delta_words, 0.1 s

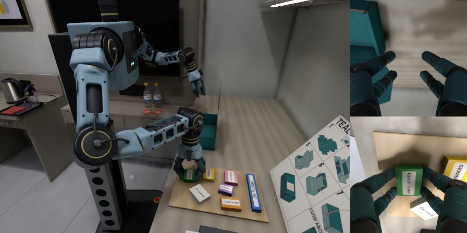R 41 514 522, -1 99 -11, 99 0 -13, 36, tips 18 -25 131, 19 27 131, -19 26 131, -19 -26 131. L 136 378 1018, 37 93 -6, 16 0 99, 40, tips 19 28 131, 19 -28 131, -19 -28 131, -19 28 131. Base. Camera 1389, -1 46 89, 100 2 0

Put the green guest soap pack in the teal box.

R down 1 tipaway 0 close 16t500510497i500482495m500483495r500517495 L right 0 tipaway 0 close 1t500499500i500501500m500500500r500500500 B500500500
